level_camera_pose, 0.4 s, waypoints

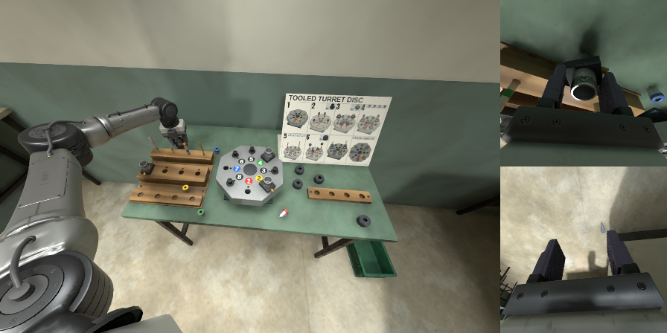R 419 365 -212, 0 100 0, 100 0 -3, 61. L -336 564 571, 0 100 0, 98 0 17, 48. Base. Head 40 54. Camera 628, 0 80 59, 100 0 0
R605591197500600500600500497061 L416641393500600500598500517048 B500500500 E500500

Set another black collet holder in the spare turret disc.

L416641393500600500599500517006
